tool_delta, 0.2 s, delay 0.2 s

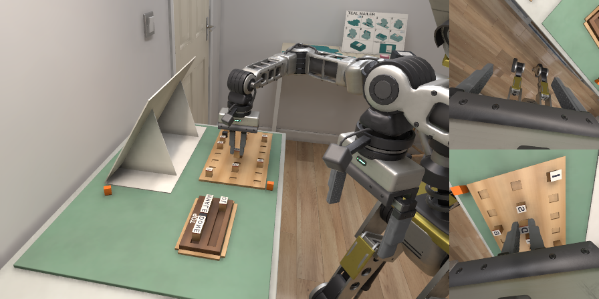R 54 494 869, 0 100 0, -98 0 19, 17. L 209 332 385, 0 100 0, -33 0 95, 110. Base. Camera 570, 2 49 87, 100 -3 0

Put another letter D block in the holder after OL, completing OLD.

R597500488500500500483 L501500500 B500500500
